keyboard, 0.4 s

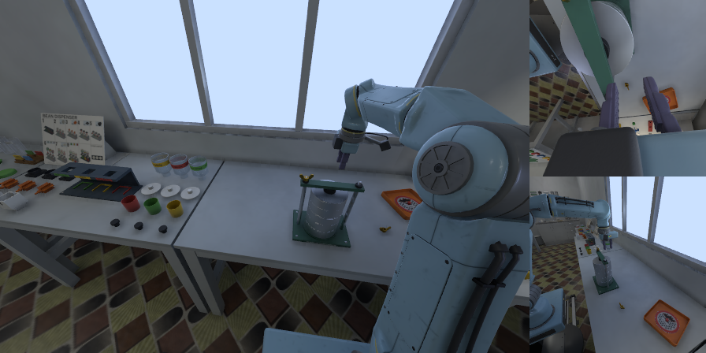R 247 313 482, -1 100 0, 14 0 99, 30. Camera 601, 0 60 80, 100 0 0

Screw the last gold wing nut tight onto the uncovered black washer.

> d85 f46 s8
